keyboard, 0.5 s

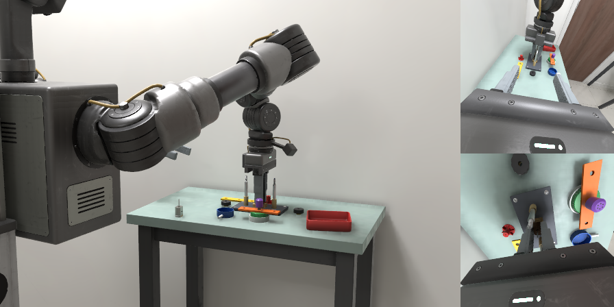R 79 347 1426, 0 100 0, -38 0 -92, 16. L -134 246 1514, 89 26 -37, -38 0 -92, 70. Base. Camera 379, 0 16 99, 100 -1 0

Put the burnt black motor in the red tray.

R> r9 x15
